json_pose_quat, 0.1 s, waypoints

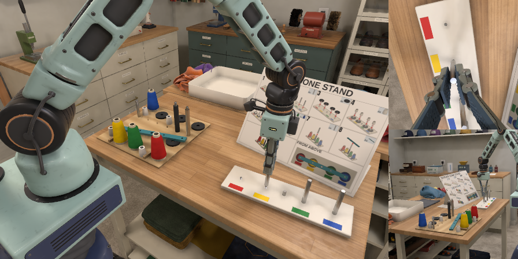R 438 -314 104, 0 0 -100, 99 15 0, 11. Base. Camera -137 -479 597, 67 50 -54, 58 -81 -3
{"arm": {"position": [0.438, -0.314, 0.104], "rotation": [0.000, 0.651, 0.759, -0.002], "gripper": 0.011}, "base": [0.000, 0.000, 0.000]}

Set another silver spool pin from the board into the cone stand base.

{"arm": {"position": [0.438, -0.314, 0.096], "rotation": [0.001, 0.657, 0.754, -0.001], "gripper": 0.000}, "base": [0.000, 0.001, -0.001]}
